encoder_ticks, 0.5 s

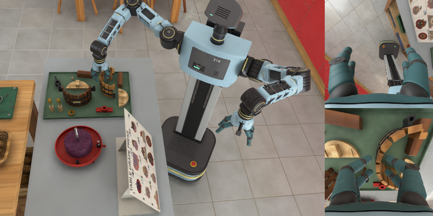R joints 67 119 -92 113 -88 66 53, 243 -549 101, 0 0 -100, -51 86 0, 28, tips 19 -22 131, 19 22 131, -19 22 131, -19 -22 131. L joints 140 37 -123 81 127 -98 125, 489 228 412, 0 0 -100, 0 -100 0, 112, tips 19 66 131, 19 -66 131, -19 -66 131, -19 66 131. Torso joints 736. Base. Camera 1286 122 1453, -59 -16 -79, -39 91 11
2813,3405,1007,3337,1048,2799,2651,28,19,-22,131,19,22,131,-19,22,131,-19,-22,131,3644,2472,654,2971,3495,931,3472,112,19,66,131,19,-66,131,-19,-66,131,-19,66,131,736,0,0,2048

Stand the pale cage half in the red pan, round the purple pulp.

2810,3402,1001,3336,1045,2792,2652,18,19,-16,131,19,17,131,-19,17,131,-19,-17,131,3644,2472,654,2971,3495,931,3472,112,19,66,131,19,-66,131,-19,-66,131,-19,66,131,736,0,0,2048
